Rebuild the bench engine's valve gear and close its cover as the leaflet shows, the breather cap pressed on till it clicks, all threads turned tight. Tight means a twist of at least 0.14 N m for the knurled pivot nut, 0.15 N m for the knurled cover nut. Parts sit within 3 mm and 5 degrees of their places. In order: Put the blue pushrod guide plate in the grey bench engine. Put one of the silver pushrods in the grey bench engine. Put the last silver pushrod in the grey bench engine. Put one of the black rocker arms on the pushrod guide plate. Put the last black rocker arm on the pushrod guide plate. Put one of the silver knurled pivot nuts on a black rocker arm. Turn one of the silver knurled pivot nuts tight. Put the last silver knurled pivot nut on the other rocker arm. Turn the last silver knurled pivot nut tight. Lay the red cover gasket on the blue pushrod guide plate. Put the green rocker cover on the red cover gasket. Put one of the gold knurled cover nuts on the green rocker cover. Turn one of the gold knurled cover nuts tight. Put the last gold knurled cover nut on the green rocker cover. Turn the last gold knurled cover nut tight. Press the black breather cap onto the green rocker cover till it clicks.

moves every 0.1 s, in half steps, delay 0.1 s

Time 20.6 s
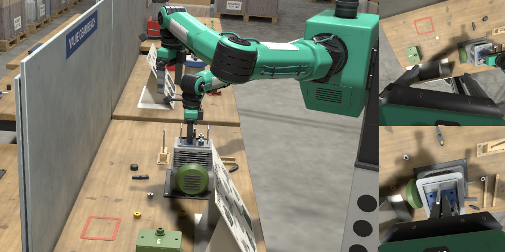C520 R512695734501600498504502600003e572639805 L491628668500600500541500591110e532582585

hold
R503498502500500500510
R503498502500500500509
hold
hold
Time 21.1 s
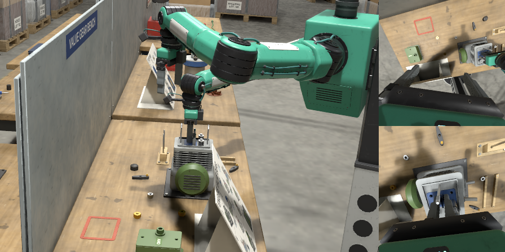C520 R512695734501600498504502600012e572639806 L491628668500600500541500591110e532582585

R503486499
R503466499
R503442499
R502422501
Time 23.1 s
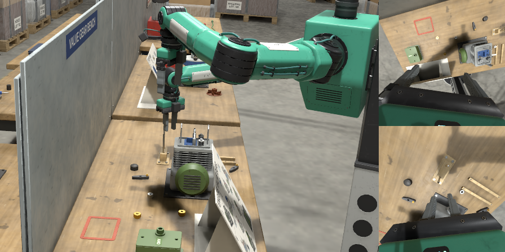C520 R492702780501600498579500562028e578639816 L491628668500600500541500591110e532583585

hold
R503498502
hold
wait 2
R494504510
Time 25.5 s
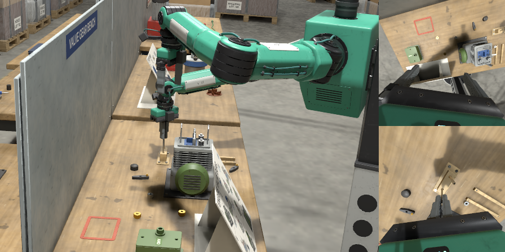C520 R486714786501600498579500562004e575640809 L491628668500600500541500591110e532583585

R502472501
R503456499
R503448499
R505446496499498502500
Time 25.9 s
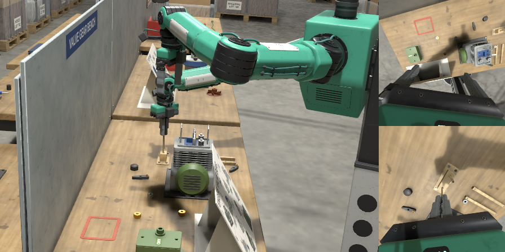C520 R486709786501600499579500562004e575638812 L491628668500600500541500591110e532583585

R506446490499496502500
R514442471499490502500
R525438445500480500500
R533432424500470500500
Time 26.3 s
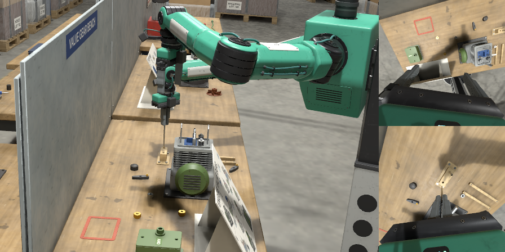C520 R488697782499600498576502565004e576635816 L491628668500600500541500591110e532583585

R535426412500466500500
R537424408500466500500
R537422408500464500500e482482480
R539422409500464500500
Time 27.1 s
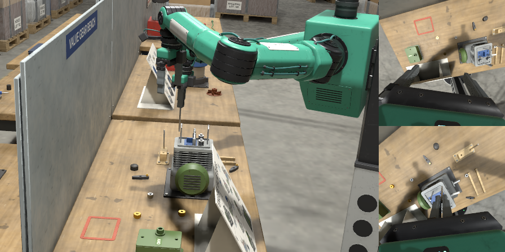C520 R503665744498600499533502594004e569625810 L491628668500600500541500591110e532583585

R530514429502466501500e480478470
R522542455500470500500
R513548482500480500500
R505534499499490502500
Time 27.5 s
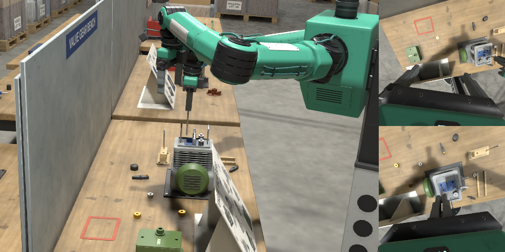C520 R509664728497600499508501600004e565621804 L491628668500600500541500591110e532583585

R503512502499496502500
hold
R503498499
hold
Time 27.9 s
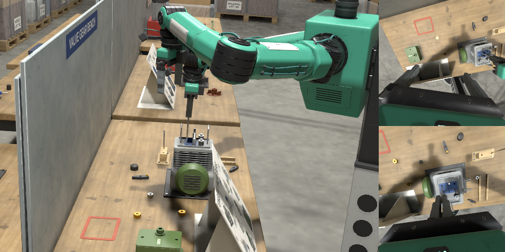C520 R510669728497600498503502600004e565623804 L491628668500600500541500591110e532583585

R502504501
R503512502
R503516502
R503516502
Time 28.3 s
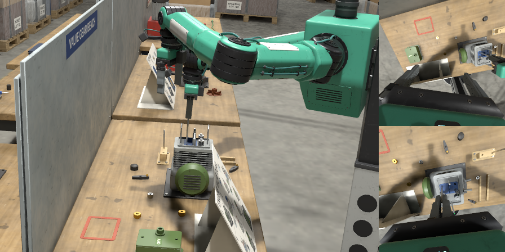C520 R510671728497600498503502600004e565624804 L491628668500600500541500591110e532583585

R503514499
R503512499500500500500
R502508501
hold
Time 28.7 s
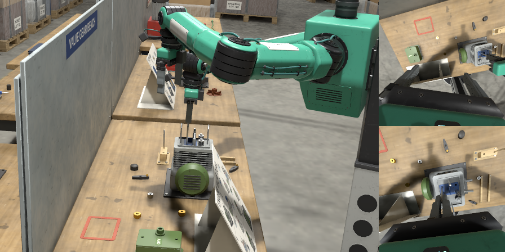C520 R510674727497600498504502600004e566626804 L491628668500600500541500591110e532583585

hold
hold
R504516500
R504536500
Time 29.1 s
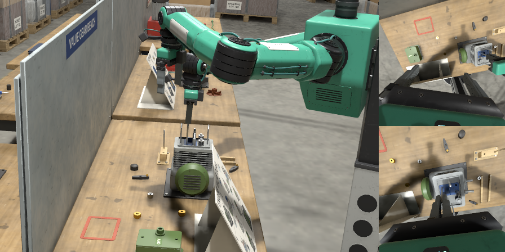C520 R510675728497600498504502600004e566626804 L491628668500600500541500591110e532583585

R502550501
R502552501
R504550500
R504548500
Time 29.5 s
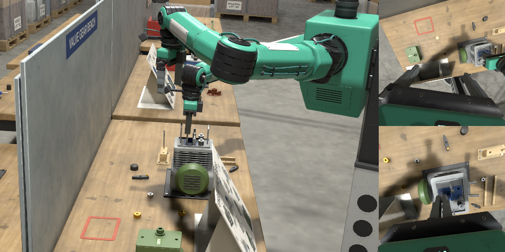C520 R510686727497600498504502600004e567631803 L491628668500600500541500591110e532583585

R504536500
R503522499
R503510499
R503502502
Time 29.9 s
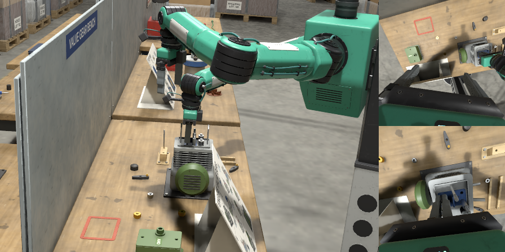C520 R510694727497600498504502600004e569634802 L491628668500600500541500591110e532583585

hold
hold
R503498499500500500511
hold
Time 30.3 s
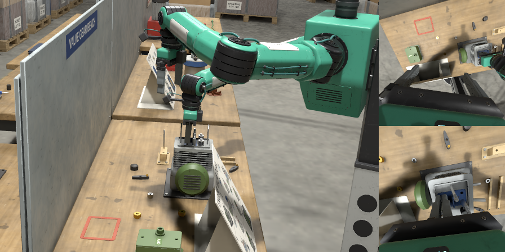C520 R510694727497600498504502600004e569635802 L491628668500600500541500591110e532583585

hold
hold
R503494502
R503476502
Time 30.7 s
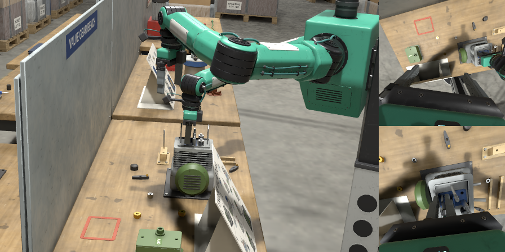C520 R510694727497600498504502600015e569635802 L491628668500600500541500591110e532583585

R502454501
R502434501501500498500
R502418504
R500416521
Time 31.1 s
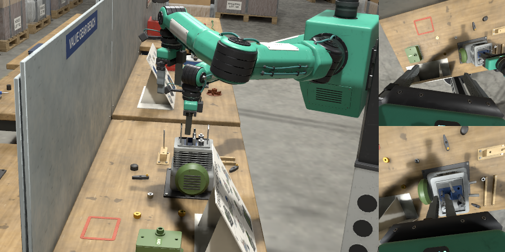C520 R510683727498600499504501600015e567630803 L491628668500600500541500591110e532583585

R493426547498500499504
R487450585499500497500
R482480614
R478514624
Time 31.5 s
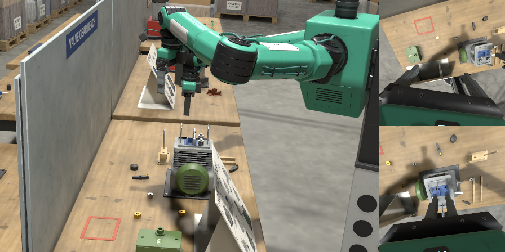C520 R507670741498600498503502600019e568623810 L491628668500600500541500591110e532583585

R479540620499500497505
R481560612
R481570607
R482574606
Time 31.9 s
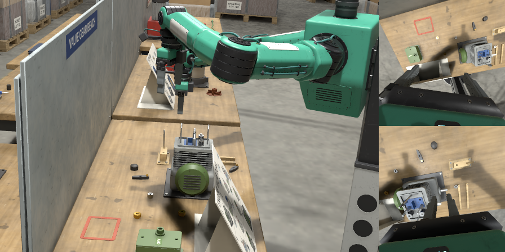C520 R501680767500600498504502600024e575624823 L491628668500600500541500591110e532583585

R483572604501500498505
R485568600
R485564593
R489546570
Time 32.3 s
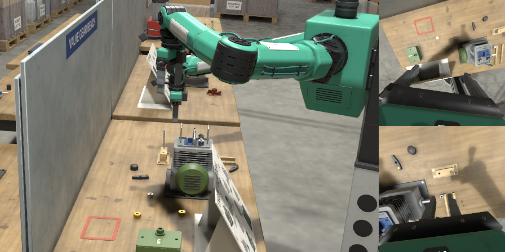C520 R497696789501600498504502600029e581628828 L491628668500600500541500591110e532583585

R494528545
R500512521
R501502505
hold
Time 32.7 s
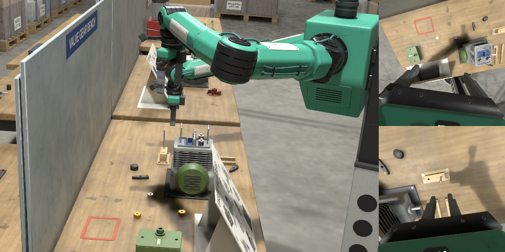C520 R495702797501600498504502600029e582631828 L491628668500600500541500591110e532583585

hold
R489504503
R475512504
R466518503
R465524505
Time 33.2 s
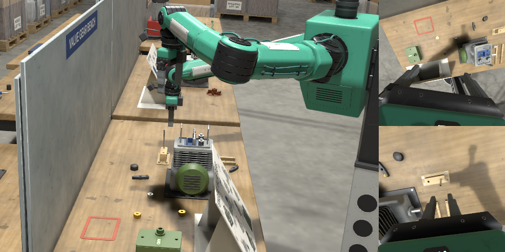C520 R492704798501600498504502600029e580631825 L491628668500600500541500591110e532583585

R477528503
R495530501
R501528503502500501500
R503524502
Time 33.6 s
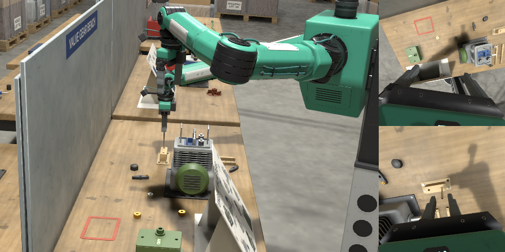C520 R486710798501600498504502600029e575633817 L491628668500600500541500591110e532583585

R504514500
R504504500
hold
hold
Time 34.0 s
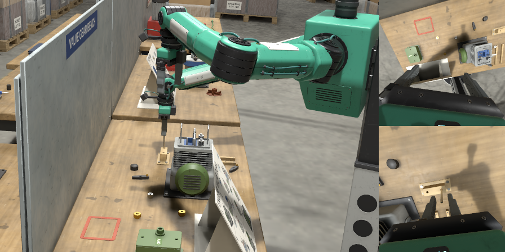C520 R486714798501600498504502600029e575634815 L491628668500600500541500591110e532583585

R502498501500500500471
hold
hold
hold
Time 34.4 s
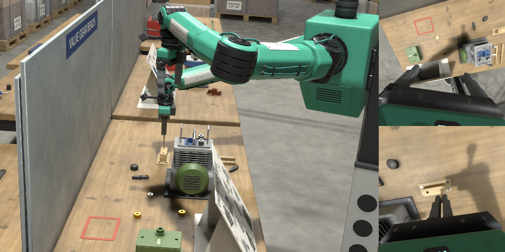C520 R486714798501600498504502600005e575634815 L491628668500600500541500591110e532583585

R503494502
R503480502
R503462502
R504450500
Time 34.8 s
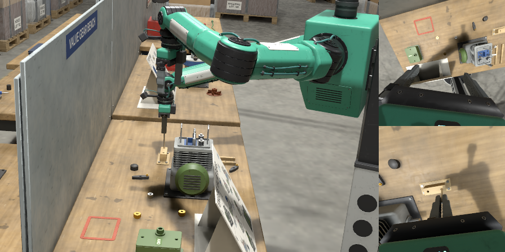C520 R486712798501600498504502600004e575633816 L491628668500600500541500591110e532583585

R505446499
R507444492499500502500
R511444477
R522442450e503490511
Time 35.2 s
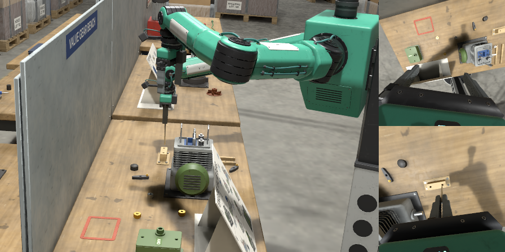C520 R487700797500600498504502600004e576629821 L491628668500600500541500591110e532583585

R532438426500500500500e503494506
R538434411
R539432405499500502500
R541432401
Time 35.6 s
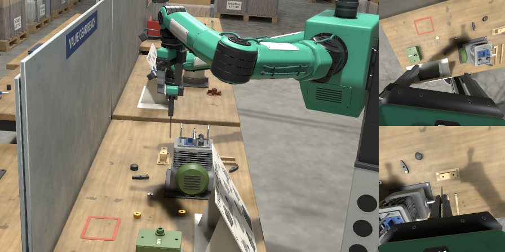C520 R494686780499600499504501600004e577626824 L491628668500600500541500591110e532583585

R541430401
R541428401
R541434401500500500500
R541454406499500502500
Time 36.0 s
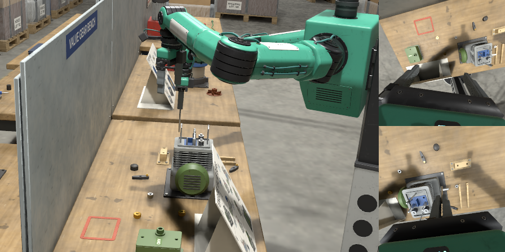C520 R503671759498600499504501600004e574622822 L491628668500600500541500591110e532583585

R538478411
R530502437
R519518463
R510514483
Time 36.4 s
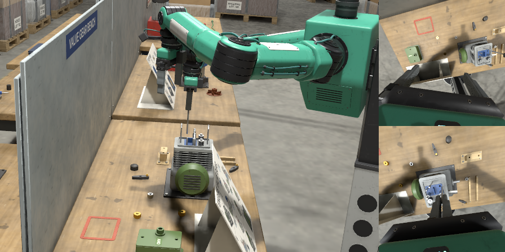C520 R510668742498600499503501600004e570622815 L491628668500600500541500591110e532583585

hold
R502498501
hold
hold
R501506503
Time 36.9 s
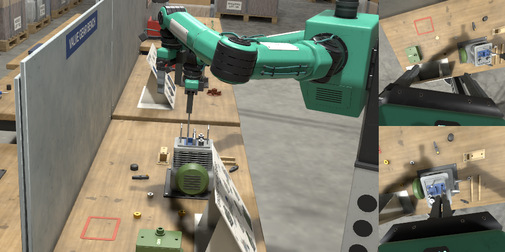C520 R510669740498600498503502600004e570623814 L491628668500600500541500591110e532583585

R501514503
R503516502
R503514502
R503512502
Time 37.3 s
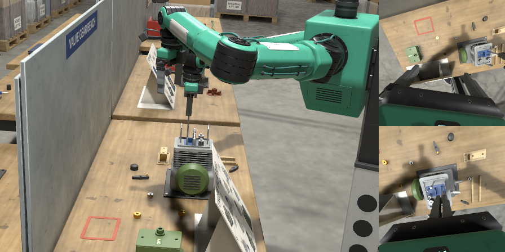C520 R510672741498600498504502600004e570624814 L491628668500600500541500591110e532583585

R504510500
R503506499
hold
R503498502
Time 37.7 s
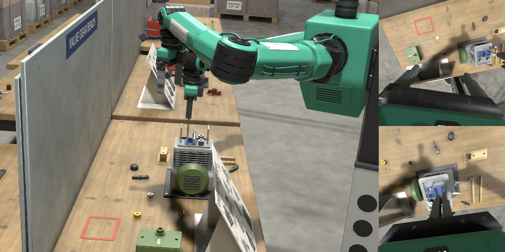C520 R510675741498600498504502600004e570626813 L491628668500600500541500591110e532583585

hold
hold
hold
R502516501
R503536499
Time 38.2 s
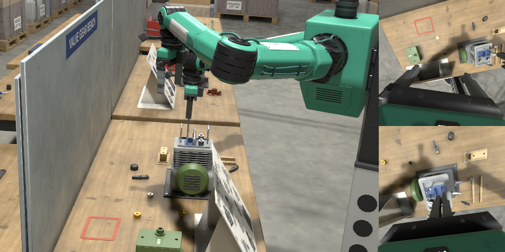C520 R510675741498600498504502600004e570626814 L491628668500600500541500591110e532583585

R504548500
R503552502
R503552502
R504548500
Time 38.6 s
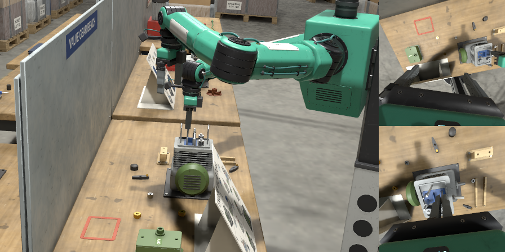C520 R510686741498600498504502600004e572630813 L491628668500600500541500591110e532583585

R504536500
R503522499
R503510499
hold
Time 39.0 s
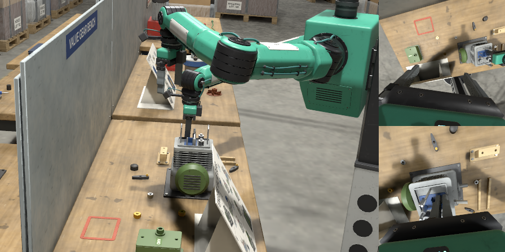C520 R510694740498600498504502600004e573634811 L491628668500600500541500591110e532583585

hold
hold
R504498500500500500510
hold
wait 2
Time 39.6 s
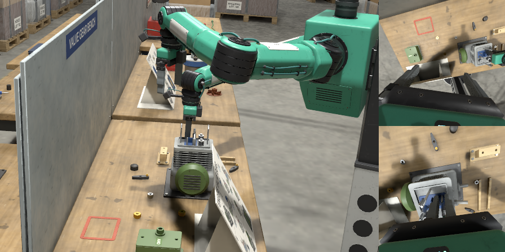C520 R510694740498600498504502600014e573634811 L491628668500600500541500591110e532583585

R502486501
R502468501
R502446501
R503428502
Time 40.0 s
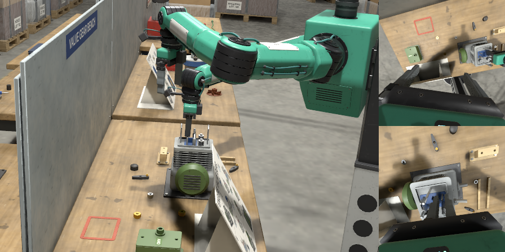C520 R510691740498600498504502600014e572633812 L491628668500600500541500591110e532583585

R514422508500496500503
R531430518500490500500
R556448535501480498503
R584468554501468498500
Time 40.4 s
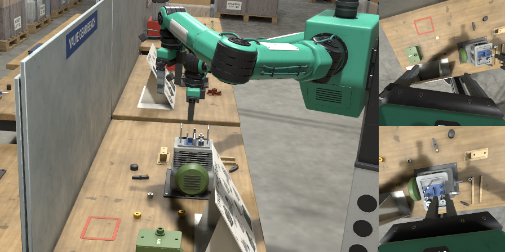C520 R513675742498600498500502600017e572626816 L491628668500600500541500591110e532583585

R595502563501460498505
R590544560501458498500
R581576552499458497504
R570592546499460497500
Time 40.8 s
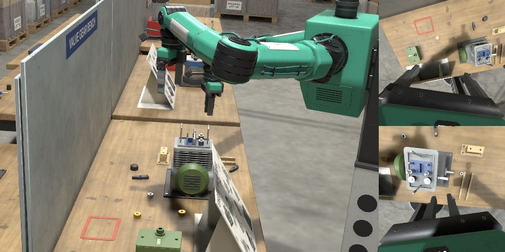C520 R531676755498600499472501596025e584626833 L491628668500600500541500591110e532583585

R565600540501462498504
R565602540501462498500
R565600543501462498504
R565600543500462500500
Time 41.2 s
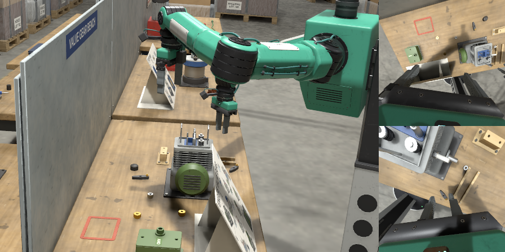C520 R545697764499600498445501584033e598633842 L491628668500600500541500591110e532583585

R562596541500462500503
R559590537501464498500
R547574530500472500500
R532552521500482500500
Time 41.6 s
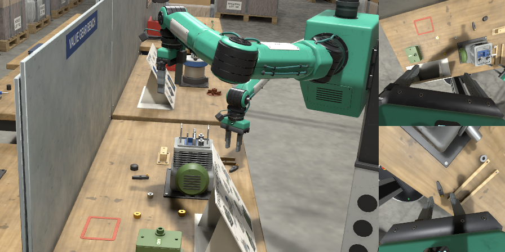C520 R559719773500600499424501564040e610639847 L491628668500600500541500591110e532583585

R520528514500490500500
hold
R504500500500498500500
hold
